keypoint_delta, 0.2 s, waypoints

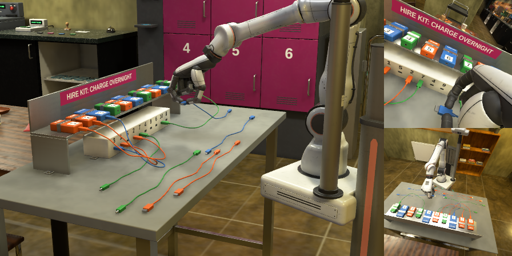R -26 450 1865, -11 98 -15, -85 -1 53, 1, tips 25 50 154, 28 82 157, 9 64 89, -14 61 79, -31 59 72. Base. Camera 1401, 0 28 96, 100 0 0

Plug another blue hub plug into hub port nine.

R497495499491499504501500503t504524487i503476485m500499501r499501500l501500500 B500500500
